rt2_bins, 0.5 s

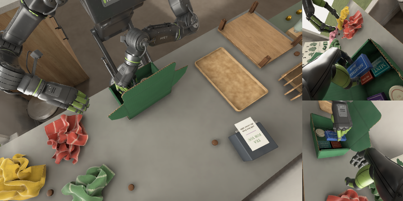R 339 -354 173, 5 7 -100, 68 73 8, 41, tips 15 19 124, 21 75 125, 4 75 125, -13 76 122, -27 78 109. L 371 -159 112, 30 2 -95, -6 100 0, 25, tips 15 -19 124, 15 -73 125, 6 -45 63, -10 -42 56, -22 -41 51. Base. Camera 713 -220 741, -36 16 -92, 53 84 -6

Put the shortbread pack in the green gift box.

0 128 128 128 128 128 128 145 128 128 128 128 128 128 128 128 128 128 128 128 128 128 128 128 129 80 128 128 128 230 128 128 128 128 128 128 128 128 128 128 128 128 128 128 128 128 128 128
